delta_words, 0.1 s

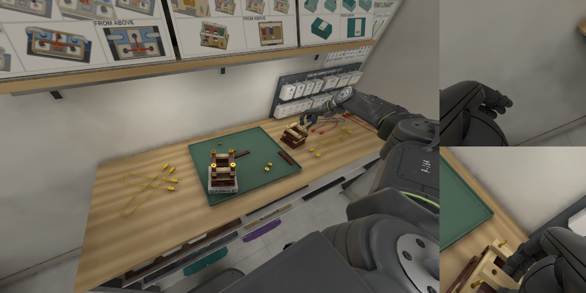R 417 424 586, 0 100 0, -50 0 87, 11, tips 12 27 104, 19 50 105, 5 51 104, -8 34 48, -18 34 43. L -618 358 15, 0 100 0, 64 0 -77, 81, tips 13 10 103, 18 -89 104, 3 -90 105, -11 -90 102, -24 -88 86. Base. Head -25 44. Camera 562, 0 69 72, 100 0 0

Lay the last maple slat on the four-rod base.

R down 10 near 1 tipaway 0 close 11t502517494i499491496m499494497r500500500l500500500 L right 0t500500500 B500500500
